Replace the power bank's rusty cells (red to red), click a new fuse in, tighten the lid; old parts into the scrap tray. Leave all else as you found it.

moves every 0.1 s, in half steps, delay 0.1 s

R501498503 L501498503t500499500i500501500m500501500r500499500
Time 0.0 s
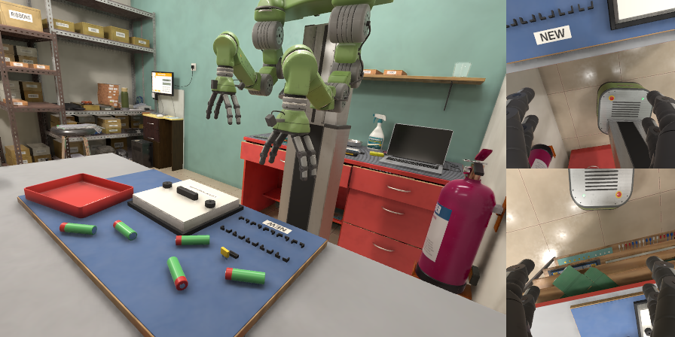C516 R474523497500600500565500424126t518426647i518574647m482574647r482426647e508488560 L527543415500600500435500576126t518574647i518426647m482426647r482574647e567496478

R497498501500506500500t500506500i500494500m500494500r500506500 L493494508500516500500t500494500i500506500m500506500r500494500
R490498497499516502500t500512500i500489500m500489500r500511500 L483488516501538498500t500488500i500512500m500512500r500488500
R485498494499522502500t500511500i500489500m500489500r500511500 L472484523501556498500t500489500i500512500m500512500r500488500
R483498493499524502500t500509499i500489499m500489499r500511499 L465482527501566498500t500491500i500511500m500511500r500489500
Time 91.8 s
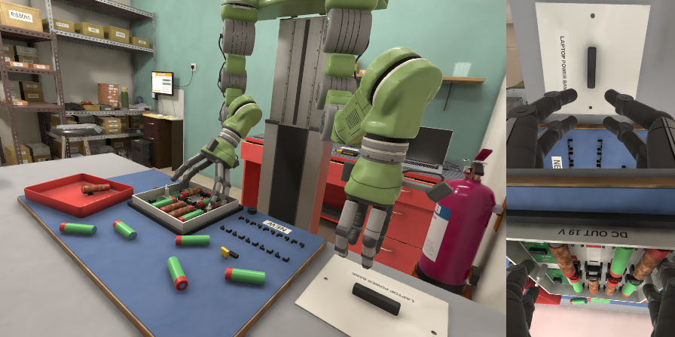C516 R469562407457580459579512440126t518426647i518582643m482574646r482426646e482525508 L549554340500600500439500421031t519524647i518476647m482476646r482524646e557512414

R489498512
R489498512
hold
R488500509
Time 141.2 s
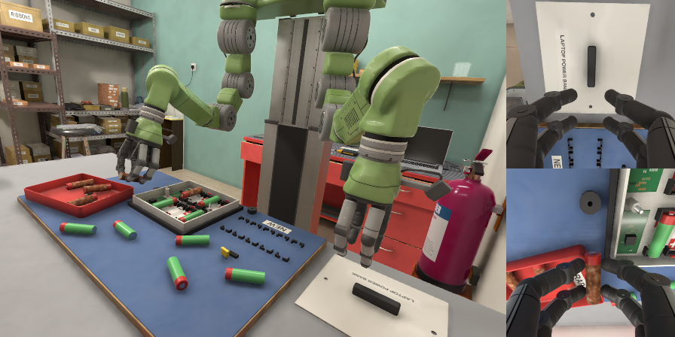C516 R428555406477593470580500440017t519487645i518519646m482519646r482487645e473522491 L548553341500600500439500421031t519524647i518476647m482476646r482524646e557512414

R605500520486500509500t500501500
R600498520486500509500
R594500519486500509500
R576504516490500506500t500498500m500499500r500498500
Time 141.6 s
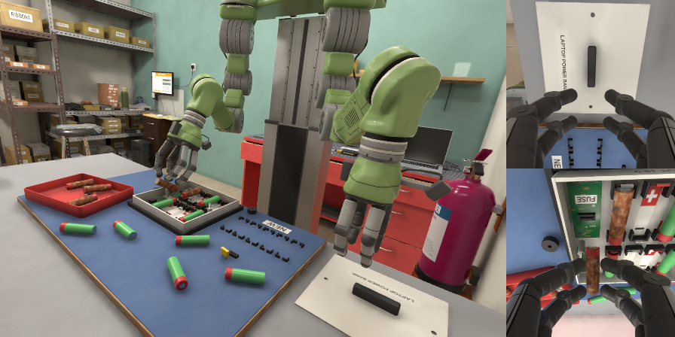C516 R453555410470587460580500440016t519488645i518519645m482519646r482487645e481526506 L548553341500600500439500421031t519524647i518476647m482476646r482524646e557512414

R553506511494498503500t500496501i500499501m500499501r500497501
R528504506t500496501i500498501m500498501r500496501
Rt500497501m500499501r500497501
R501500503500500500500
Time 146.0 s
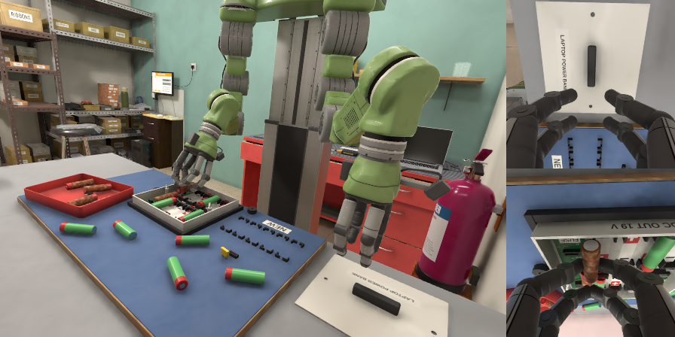C516 R459561414467584456580500440010t519488645i518514645m482504645r482495645e482529516 L548553341500600500439500421031t519524647i518476647m482476646r482524646e557513414

R504470500
R504466500
R503476499
R502490501
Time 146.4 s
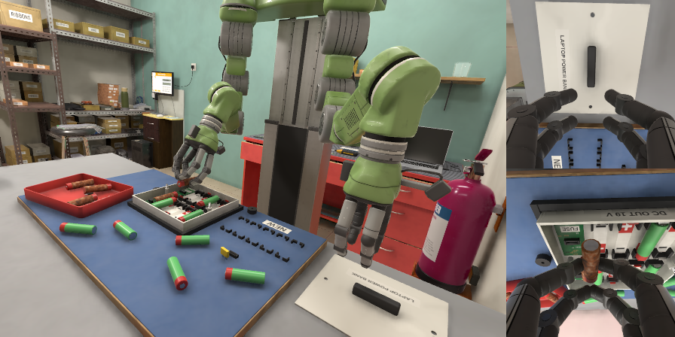C516 R460556414467584457580500440010t519488645i518514645m482504645r482495645e482528514 L548553341500600500439500421031t519524647i518476647m482476646r482524646e557513414

hold
hold
R481484497497500501500
R458472489496500503500
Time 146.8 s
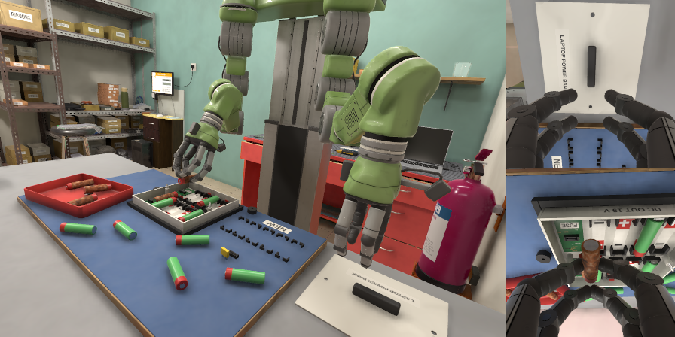C516 R460554414467584457580500440010t519488645i518514645m482504645r482495645e482528513 L548553341500600500439500421031t519524647i518476647m482476646r482524646e557513414

R431478481493500505500
R410490474492500507500
R400498471492500507500
R395498471490500506500
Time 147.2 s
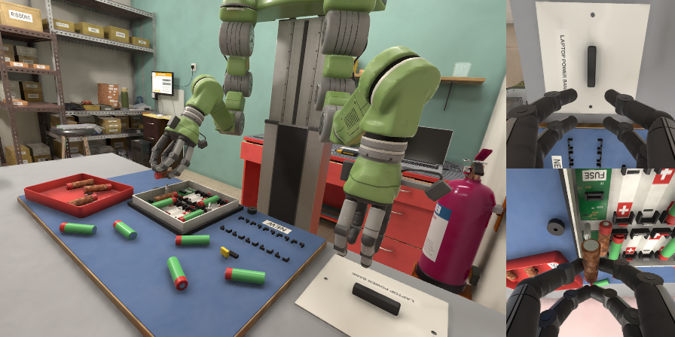C516 R444550408464581453580500440010t519488645i518514645m482504645r482495645e481528509 L548553341500600500439500421031t519524647i518476647m482476646r482524646e557513414

R395498471489502508500
R395498471491502509500
R398498470491500509500
R398498470489500508500
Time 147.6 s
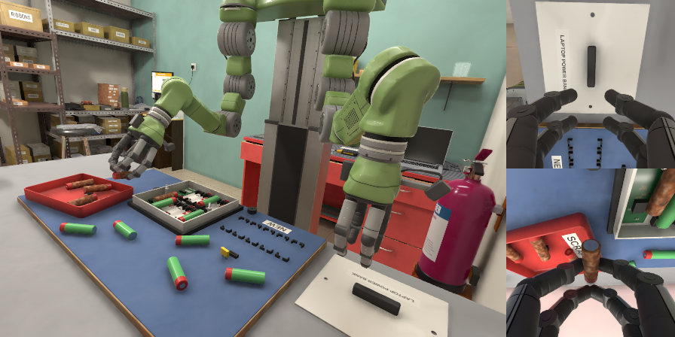C516 R421550401460575448580500440010t519488645i518514645m482504645r482495645e477529501 L548553341500600500439500421031t519524647i518476647m482476646r482524646e557513414

R398500470489500508500
R402504472492500507500
R425522480493502505500
R450540487495502504500t499539471i500447450
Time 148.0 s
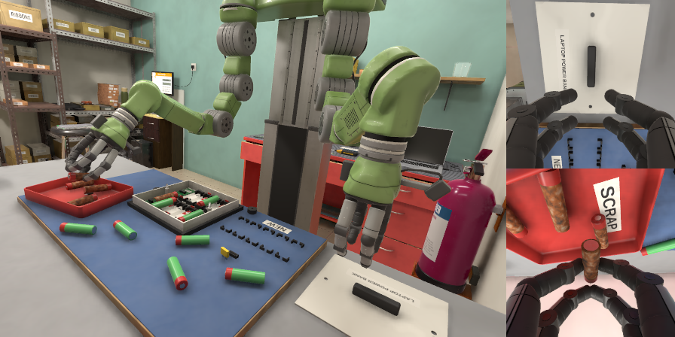C516 R400551394457570443580500440010t519488645i518514645m482504645r482495645e469528493 L548553341500600500439500421031t519524647i518476647m482476646r482524646e557513414

R476550494496500503500
R493546501
R501530503
hold
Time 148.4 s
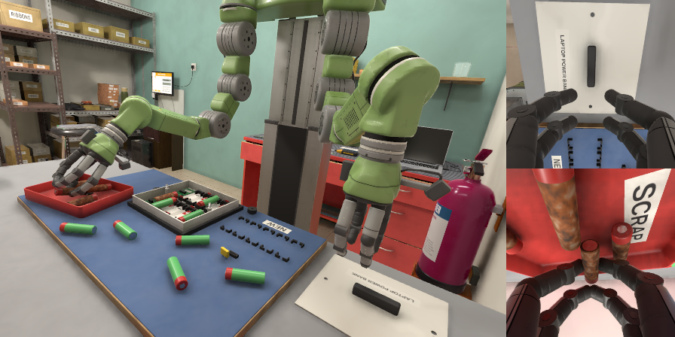C516 R395561393456568442580500440010t518488645i518514645m482504645r482495645e467529491 L548553341500600500439500421031t519524647i518476647m482476646r482524646e557513414

hold
hold
R501502503t501522489i500466481m500468478r500532479
R503504504t501500500i500499500m500499500r500501500
R503498504t500499500i500501500m500501500r500499500
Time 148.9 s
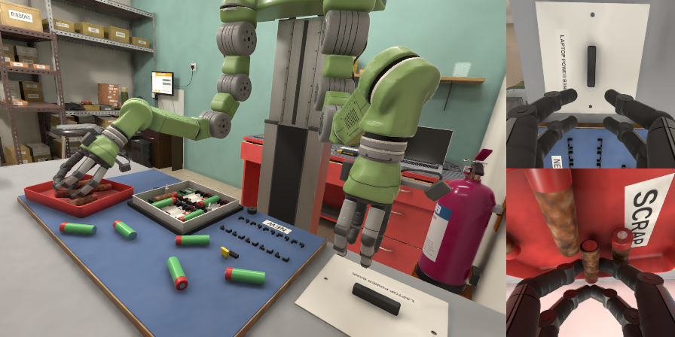C516 R395562393456568441580500440011t518487645i518514645m482504645r482495645e467529491 L548553341500600500439500421031t519524647i518476647m482476646r482524646e557513414

R501488503t499499500i500501500m500501500
R501478503t499499499i500501499m500501499r500499499
R501470503t500498499i500501499m500501499r500499499
R500478500t500493500i500505500m500509500r500490500
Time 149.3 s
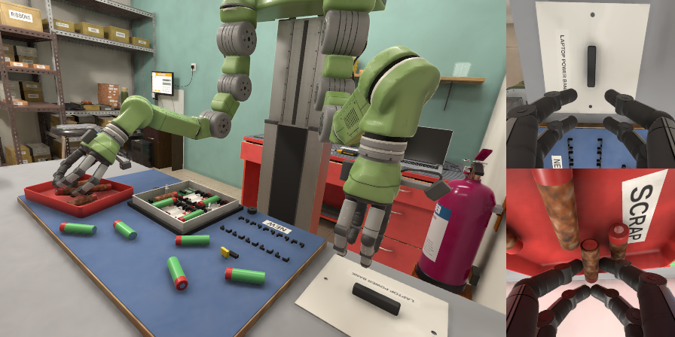C516 R395559393456568441580500440017t517484645i518517646m482507646r482492645e467529492 L548553341500600500439500421031t519524647i518476647m482476646r482524646e557513414

Rm500513501r500489501
Rt501496502i500502501m500512501r500490502
R501498503t501500501r500494501
hold
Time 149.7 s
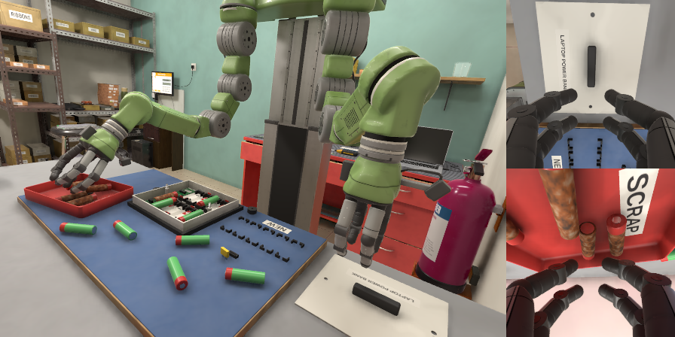C516 R395557393456568441580500440027t518478646i518521646m482517647r482483646e467528491 L548553341500600500439500421031t519524647i518476647m482476646r482524646e557513414

R503494504503498499500t500498500i500503500m500505500r500495500
R520478506510490494500t500492500i500509500m500510500r500490500
R541462508518482487500t500486500i500515500m500515500r500485500
R569466512535468481500t500483500i500518500m500518500r500482500
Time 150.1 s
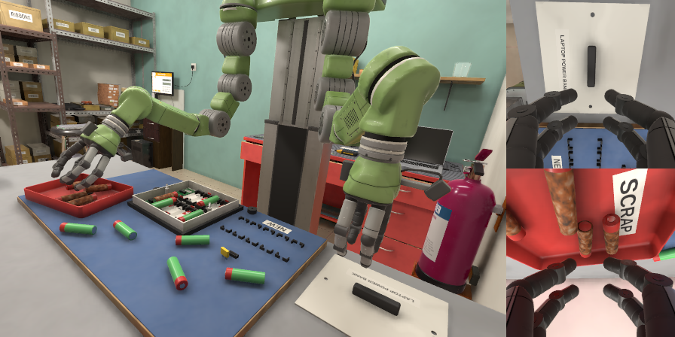C516 R398554393461572443583500444035t518474646i518525647m482525647r482475647e467528490 L548553341500600500439500421031t519524647i518476647m482476646r482524646e557513414

R592478515550456475500t500482500i500518500m500518500r500482500
R605484516556448476500i500513500r500487500
R606486514556446480500
R599492515541440488500
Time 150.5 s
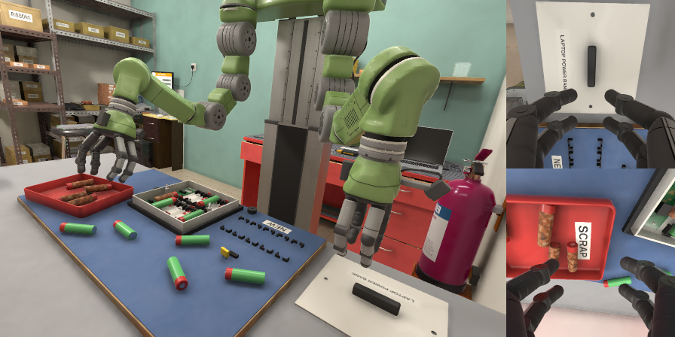C516 R418551397489593464596502473073t518455646i518544647m482544647r482456647e463520482 L548553341500600500439500421031t519524647i518476647m482476646r482524646e557513414

R585494514521432495500
R572500518504426497500
R565502519493424496500
R559504516488422493500e510498524 Le499502497
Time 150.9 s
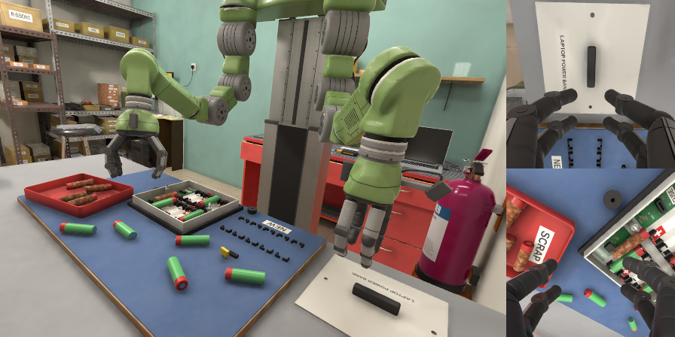C516 R434550400504597476599500517075t518454646i518546647m482545647r482454647e465516480 L548553340500600500439500421031t519524647i518476647m482476646r482524646e557513414

R556506514486422492500
R552508512487428491500
R548510512490438490500
R538516509493450492500
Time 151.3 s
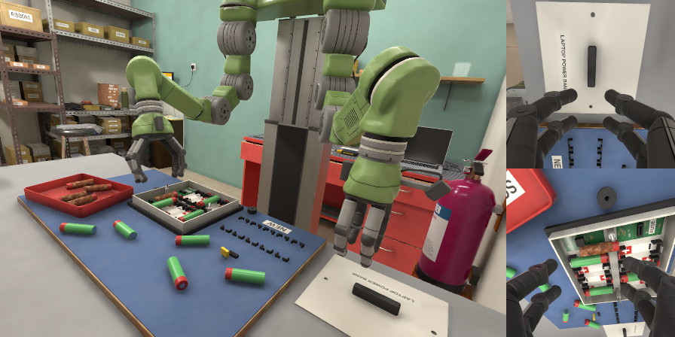C516 R449552403525593474571500571076t518454646i518546647m482545647r482454647e467516484 L548553341500600500439500421031t519524647i518476647m482476646r482524646e557513414

R526522507495464493500
R513516505498480495500
hold
hold
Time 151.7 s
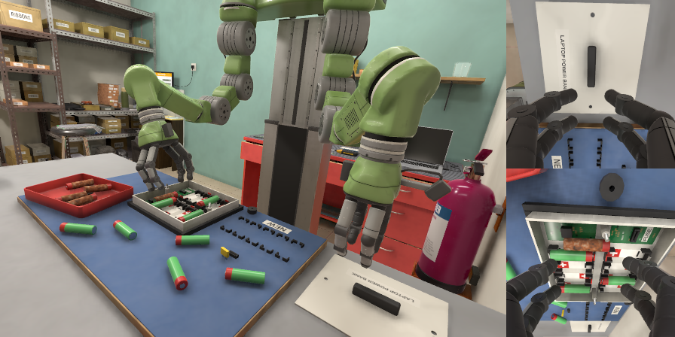C516 R454555404535591479553499585076t518454646i518546647m482545647r482454647e467516484 L548553341500600500439500421031t519524647i518476647m482476646r482524646e557513414

hold
R498510499493510505500
R496522498486518509500
R500526500490514506500
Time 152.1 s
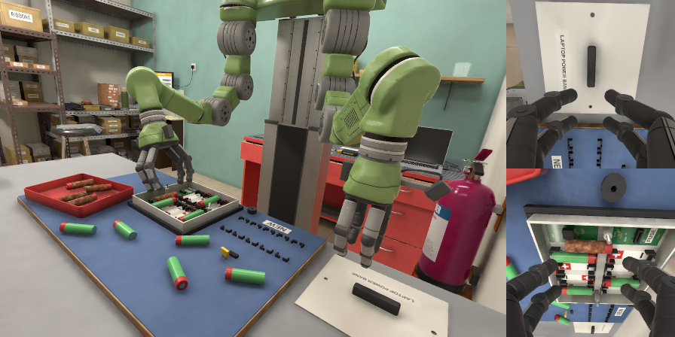C516 R453557403532591475556503582076t518454646i518546647m482545647r482454647e468517485 L548553340500600500439500421031t519524647i518476647m482476646r482524646e557513414

R501524503
R499524502
R499524502
R500518500
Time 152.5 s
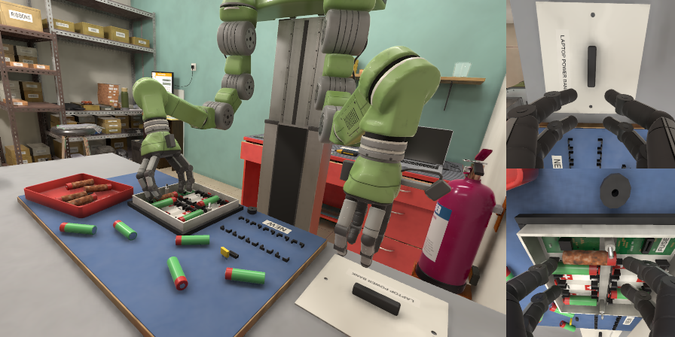C516 R453562403529591471560507580076t518454646i518546647m482545647r482454647e470520488 L548553341500600500439500421031t519524647i518476647m482476646r482524646e557513414

R499510502
R501508503i500499500
hold
Rt500501500
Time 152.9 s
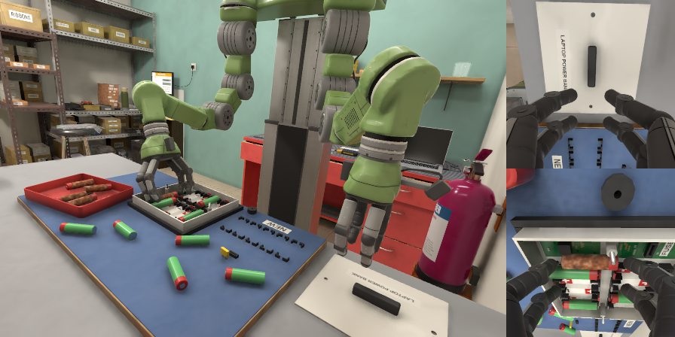C516 R453564403529591471560506580076t518454646i518546646m482545647r482454647e470521488 L549553341500600500439500421031t519524647i518476647m482476646r482524646e557513414

Ri500499501
hold
R499504502501500498500
R499504502505500496500
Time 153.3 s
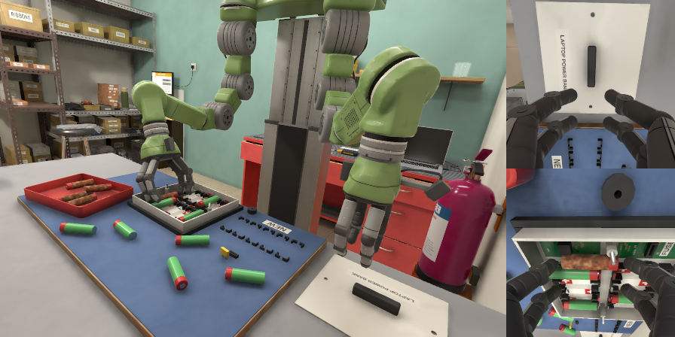C516 R453564403529591472560506580075t518455646i518546646m482545647r482454647e470521488 L548553341500600500439500421031t519524647i518476647m482476646r482524646e557513414

R499502502506500494500
R499500502505500496500i500499501
Ri500499501
R501498503500500500500
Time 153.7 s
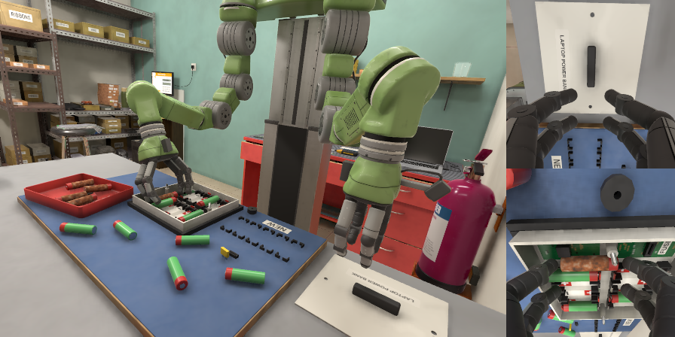C516 R453564403533591476560500580075t518455646i518545647m482545647r482454647e468520486 L548553340500600500439500421031t519524647i518476647m482476646r482524646e557513414

hold
hold
R499500502t500503500i500498500m500497500r500503500
Rt500509500i500492499m500492500r500508500
Rt500512500i500489499m500488500r500512500
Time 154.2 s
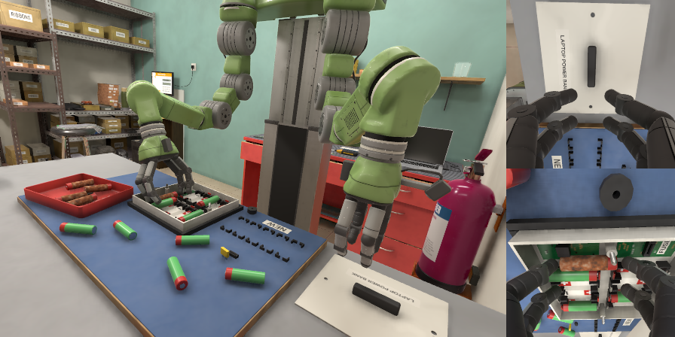C516 R453564403533591476560500580073t518455646i518545647m482545647r482455647e468519485 L548553341500600500439500421031t519524647i518476647m482476646r482524646e557513414

Rt500510501i500489500m500489500r500511500
Rt500503499i500494499m500495499r500505499
Rt500509499i500484498m500489498r500511498
Rt500515496i500475494m500482495r500518495
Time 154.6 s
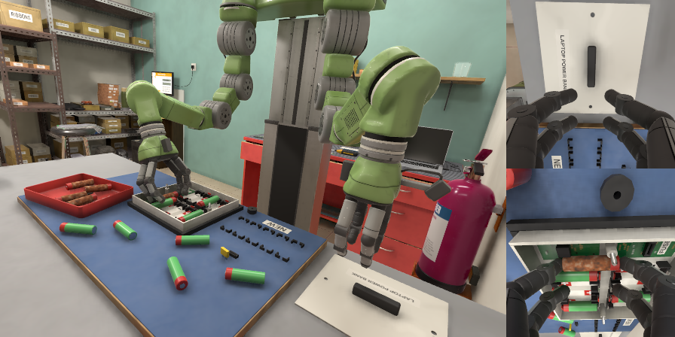C516 R453564403533591476560500580061t518463647i518540647m482534647r482465647e468519485 L548553341500600500439500421031t519524647i518476647m482476646r482524646e557513414

Rt500516497m500482496r500518496
Rt500521496i500472494m500484496r500516496
Ri500472494
Rm500496499r500504499
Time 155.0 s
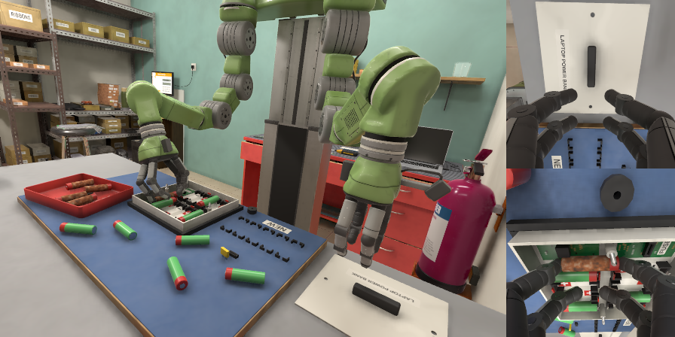C516 R453564403533591476560500580059t518463647i518538646m482516642r482484642e468520485 L548553341500600500439500421031t519524647i518476647m482476646r482524646e557513414

Rt500517497i500477496m500504502r500496502
Rt500513498i500482497m500509503r500491503
R501496503t500510498i500485498m500512503r500488503
R499492502t500509499i500488499m500511503r500489503
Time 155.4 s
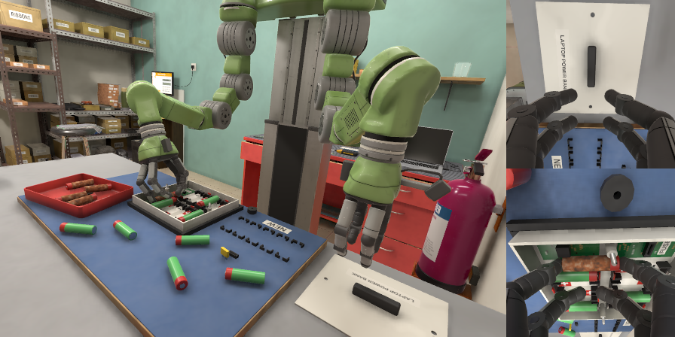C516 R453564403533591476560500580059t518464647i518539647m482514642r482486642e468520485 L548553341500600500439500421031t519524647i518476647m482476646r482524646e557513414

R499486502i500487498m500506501r500494501
R499480502t500513498i500480497m500498499r500502499
R501472503t500519496i500472494m500488496r500512496
R501468503t500520495i500470493m500486496r500514496
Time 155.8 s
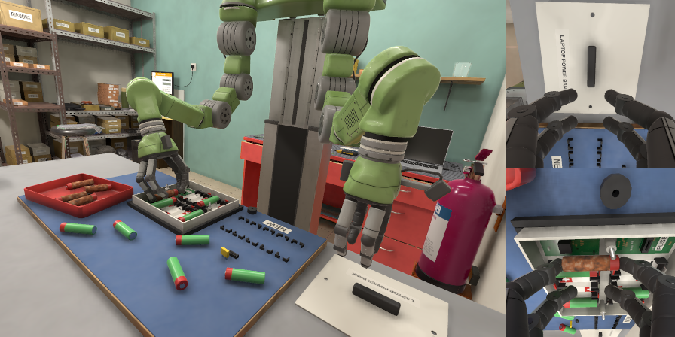C516 R453562403533591475560500580060t518463647i518539647m482524645r482476645e468519485 L548553341500600500439500421031t519524647i518476647m482476646r482524646e557513414

R501466503t500521495
R501470503t500518496i500474494m500498500r500502500
R499480502t500514497i500479496m500506502r500494502
Rt500511498i500483497m500511503r500489503
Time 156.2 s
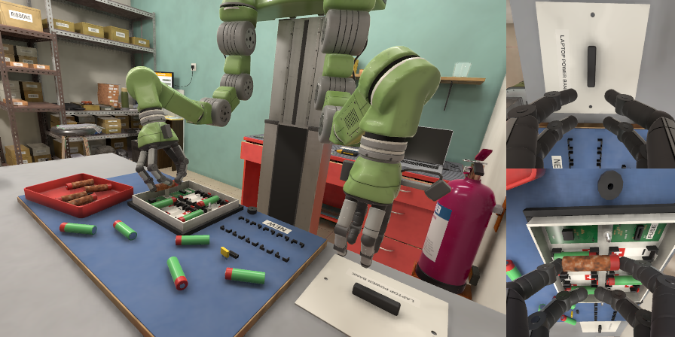C516 R453556403532591475560500580059t518464647i518539647m482512641r482488641e468517484 L548553341500600500439500421031t519524647i518476647m482476646r482524646e557513414

Rt500509498i500486498m500512503r500488503
Rt500508499i500488499m500510503r500490503
R499496502t500512498i500483497m500502500r500498500
R483484502t500517497i500475495m500491498r500509498
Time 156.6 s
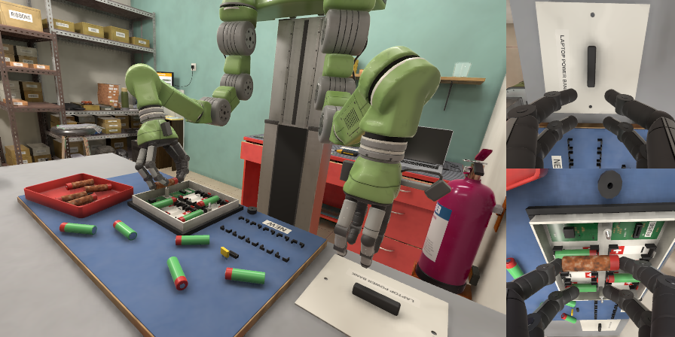C516 R453554403533591475560500580060t518463647i518539647m482524645r482476645e467517484 L548553341500600500439500421031t519524647i518476647m482476646r482524646e557513414

R462474502t500520495i500471493m500486495r500514495
R433480502t500520495i500470493m500488496r500512496
R410492502499498497500t500519496i500473494m500496498r500505498
R400500500t500515497i500477496m500504502r500495502
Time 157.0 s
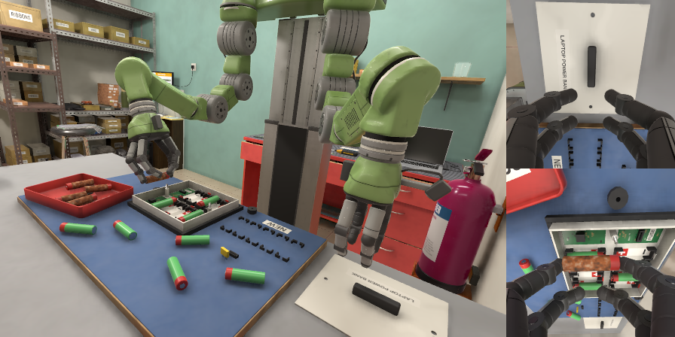C516 R445551403533591475560500580059t518464646i518539647m482513641r482487641e463514481 L549553341500600500439500421031t519524647i518476647m482476646r482524646e557513414

R397500501t500512498i500482497m500510503r500490503
R396500503499498502500t500509499i500485498m500512504r500488504
R399498502497498501500t500508499i500487499m500511503r500490503
R399500502t500511499i500484498m500504501r500496501
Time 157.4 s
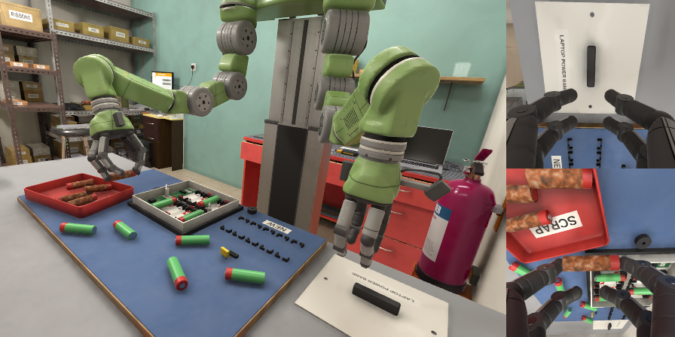C516 R423551402535591476559499581060t518464647i518539647m482520644r482480644e451508475 L548553340500600500439500421031t519524647i518476647m482476646r482524646e557513414

R399500502t500516497i500477496m500493498r500506498
R402502501499498502500t500520495i500471493m500486495r500514495
R409508501i500470493m500487496
R433528502499500502500t500519496i500472494m500494498r500506498
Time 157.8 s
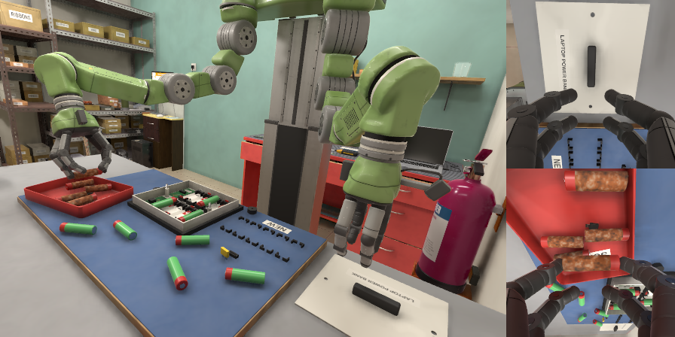C516 R401552402536590475558499582059t518464647i518539647m482518643r482481643e436498470 L548553341500600500439500421031t519524647i518476647m482476646r482524646e557513414

R461548501t500515497i500476495m500503501r500497501e464494487 Le499498497
R484550500t500511498i500481497m500510503r500491503
R496542503499500502500t500508499i500486498m500513504r500487504
R503526504t500507499i500487498m500511503r500489503
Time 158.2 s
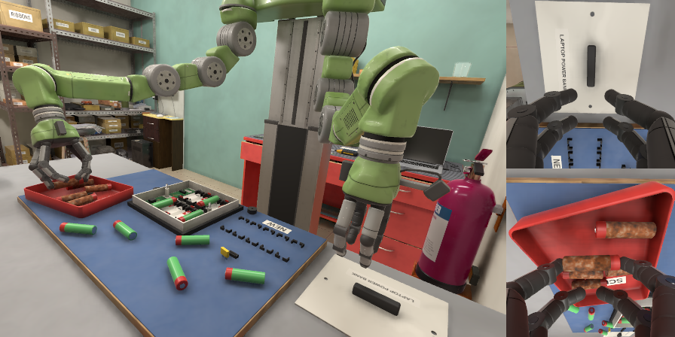C516 R391559402536590476557499582059t518464647i518539647m482514642r482486642e427495467 L548553341500600500439500421031t519524647i518476647m482476646r482524646e557513414

R504514505t500510498i500484497m500504501r500495501
Rt500515497i500478495m500495498r500506498
Rt500520496i500471494m500487496r500514496
Rt500521495i500471493r500514496
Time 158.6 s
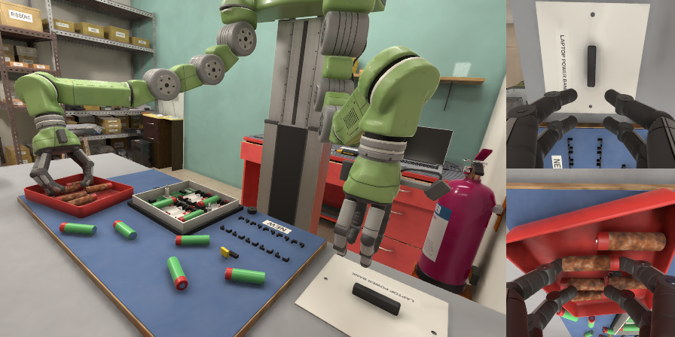C516 R391564402536590475557500582060t518463647i518539647m482523644r482476645e427498467 L548553341500600500439500421031t519524647i518476647m482476646r482524646e557513414

R502498501i500472494m500492498r500508498
Rt500518496i500475495m500501501r500499501
Rt500513498i500480497m500508503r500492503
Rt500510498i500485498m500510503r500490503
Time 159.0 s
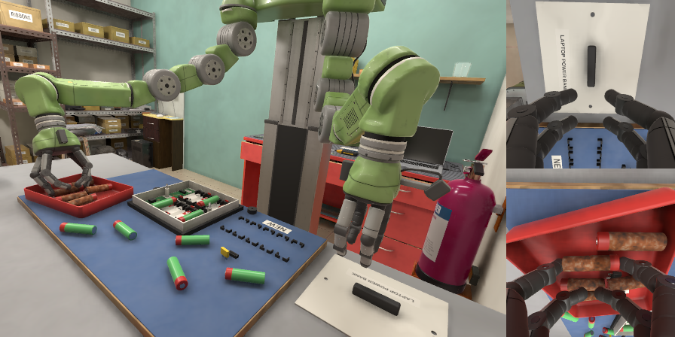C516 R391564402536590475557500582059t518464647i518539647m482512641r482488641e428498467 L548553341500600500439500421031t519524647i518476647m482476646r482524646e557513414

Rt500505499i500493499m500502500r500498500 L477500508500492500500
R501500503t500500499i500499500m500494498r500506498 L445500518500480500500
R499498502t500499500i500501500m500494498r500506498 L419500524500470500500
R499492502t500499500i500501500m500497499r500503499 L402502529500466500500
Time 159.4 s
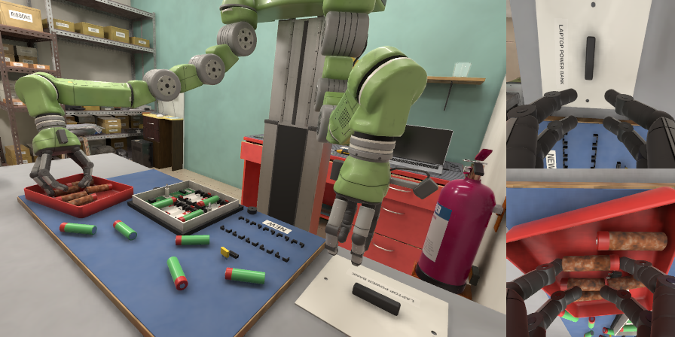C516 R391564402536590475557500582061t518463647i518540647m482519643r482481643e427498467 L545554342500600500443500418031t519524647i518476647m482476646r482524646e555512415

R500484500t500498500i500502500m500501499r500499499 L394502532500464500500
R502476501t500497500i500504500m500503500r500497500 L394502532499464502500
R504468502t500491500i500509500m500519503r500481503 L397502531499462502500
R504464505t500490500i500510499m500528504r500472504 L397502531501462503500
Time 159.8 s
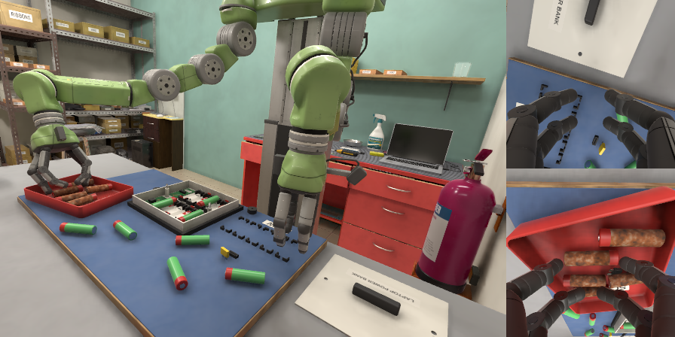C516 R390562402536590475557500582066t518460646i518542647m482515642r482485642e427498467 L521554348501600500469500405031t519524647i518476647m482476646r482524646e548510418

R511464517502506501500t500494500i500506500m500526504r500474504 L397502531501464503500
R524468536503514504500t500499500i500501500m500517502r500483502 L397502531500464500500
R541476559506522506500t500502500i500498500 L400502530500464500500
R552480576508530507500i500496500 L405504528499466502500
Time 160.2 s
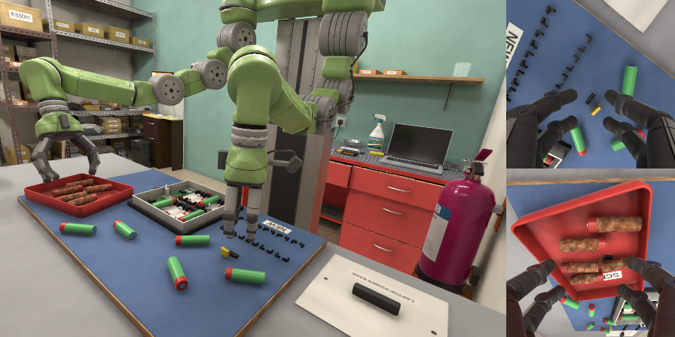C516 R392555404534591475560500580083t518452646i518550647m482540646r482460646e432503471 L501555354500600500492500400031t519524647i518476647m482476646r482524646e539507418

R558486581508532507500m500502500r500498500 L429510523499474502500
R557490576510530507500t500501500 L456518515499484502500
R543492559509522505500 L477520508499490502500
R522496530506512501500i500499500 L492512502
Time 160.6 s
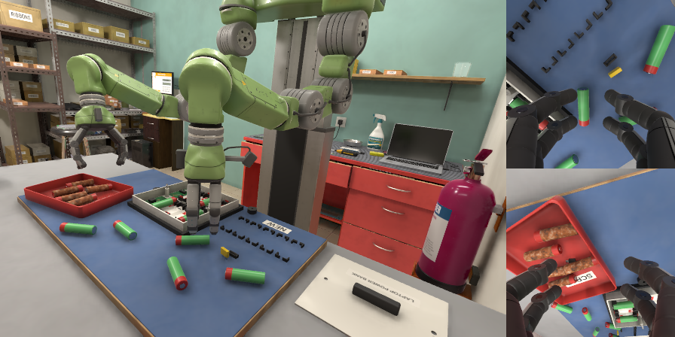C516 R403551421521594473578501563077t518453646i518547647m482545647r482455647e448516484 L482558359501600500516500401031t519524647i518476647m482476646r482524646e531505417

R507500508
hold
L502498501
hold
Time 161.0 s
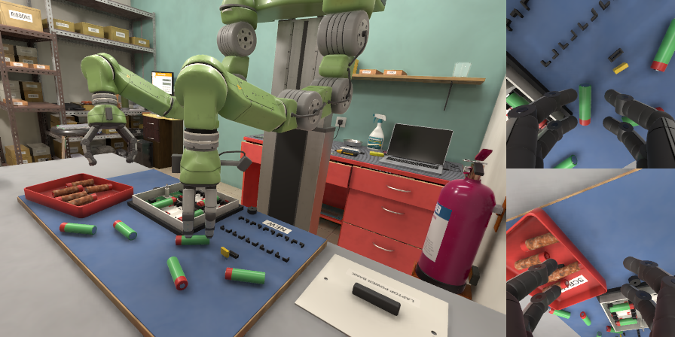C516 R406551425519595474581500559077t518454646i518546647m482546647r482454647e451517487 L480559359501600500518500402031t519524647i518476647m482476646r482524646e531505417

R504496502
L506496501
R504498500
hold
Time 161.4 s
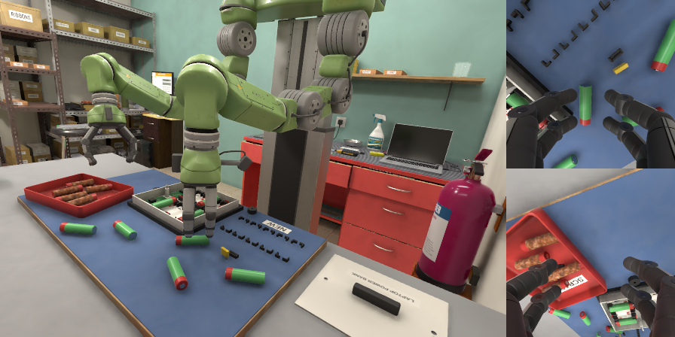C516 R406551425519595474581500559077t518454646i518546647m482546647r482454647e451517487 L481559359500600500517500402031t519524647i518476647m482476646r482524646e531505418

R502498501
hold
R504498505500502500500 L502500501t500502500i500498500m500498500r500502500
R522494528509526505500 L499504497t500507500i500493500m500493500r500507500
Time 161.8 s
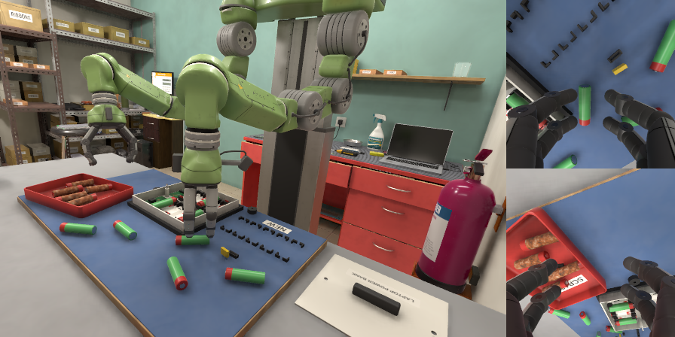C516 R406551425519595474581500559077t518454646i518546647m482546647r482454647e451517487 L481559359500600500517500402031t519524647i518476647m482476646r482524646e531505418

R540490553518552509500 L497510494
R536492547518550509500 L497518496
R520494527513534505500 L502526501
R509498512511524501500 L502528501
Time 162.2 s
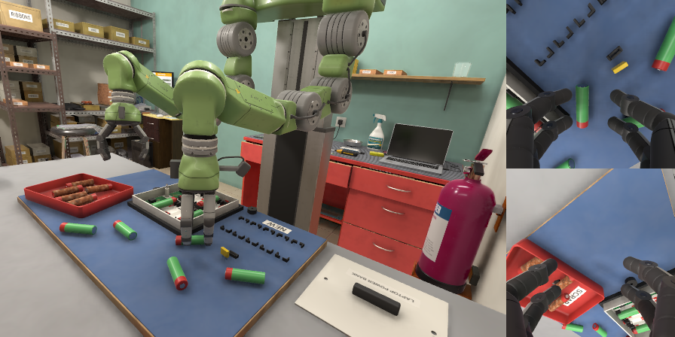C516 R411550433507598479594500535076t518454646i518546647m482546647r482454647e460520492 L480562358500600500517500402044t519530647i518470647m482470646r482530646e530506417

R507500508509524500500 L500528500
R507498508510524503500 L500520500
R508498511510524503500 L502510501
R507498508506516501500
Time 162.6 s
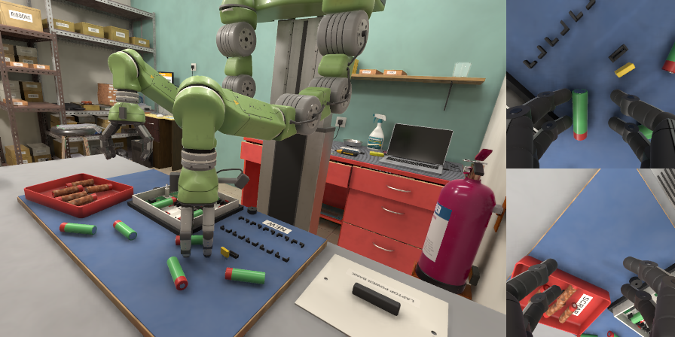C516 R412549435502599485599500517076t518454646i518546647m482546647r482454647e462520492 L480567358501600500517500402045t519530647i518470647m482470646r482531646e530508417

R504498505503506499500 L503500504
hold
hold
hold
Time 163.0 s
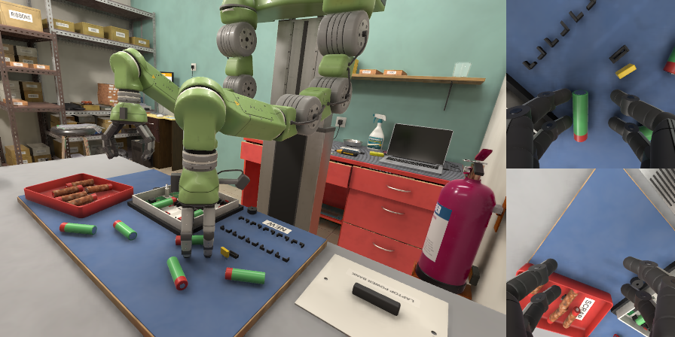C516 R413549436501599488600500510076t518454646i518546647m482546647r482454647e462519492 L480568358500600500517500402045t519530647i518470647m482470646r482531646e530508417

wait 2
R500498500 Lm500500501
hold
Re510468510
Lm500499500
hold
